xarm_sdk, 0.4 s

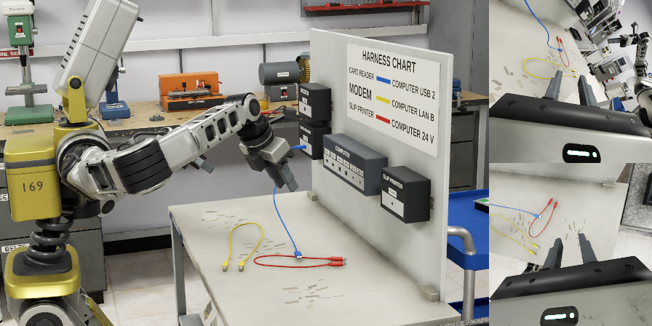R 458 -286 1073, 49 19 -85, 37 -93 0, 31. L 403 301 973, 36 -91 -23, -67 -42 61, 31. Base. Camera -10 -1727 1514, 25 94 -25, 96 -26 -4
right.set_servo_cartesian([458.0, -286.5, 1072.9, 179.8, -32.0, 22.0])
right.set_gripper_position(242)
left.set_servo_cartesian([403.2, 300.5, 972.7, 110.6, -49.1, 5.6])
left.set_gripper_position(239)
base.move(0.0, 0.0, 0.0)

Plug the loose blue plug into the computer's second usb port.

right.set_servo_cartesian([458.0, -286.5, 1072.8, 179.8, -32.0, 22.0])
left.set_servo_cartesian([439.9, 216.7, 964.2, 130.1, -54.3, -21.7])
